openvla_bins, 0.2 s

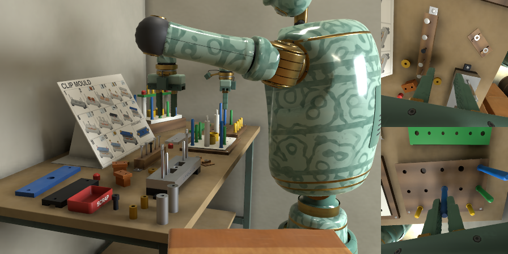R 155 -92 1744, -1 98 21, 13 -20 97, 11. L -76 -47 1245, -1 98 21, 95 8 -30, 34. Base. Camera 1198, 1 -98 -20

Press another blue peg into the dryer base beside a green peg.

108 134 97 128 128 128 0 128 128 128 128 128 128 79 128 128 128
